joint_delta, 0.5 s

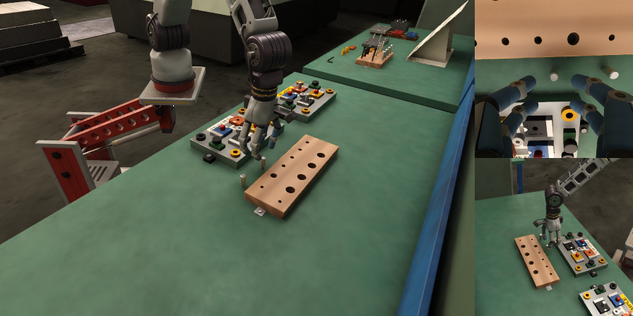R joints 55 35 102 0 44 72, 604 -456 69, -1 1 -100, -59 -80 0, 45, tips 18 -30 146, 18 31 147, -18 30 147, -18 -30 147. Torso joints 414. Base. Camera 553 -1070 503, -1 79 -61, 100 3 2

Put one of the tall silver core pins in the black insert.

R500522513499463501486t500508500i500492500m500492500r500508500 B500500500
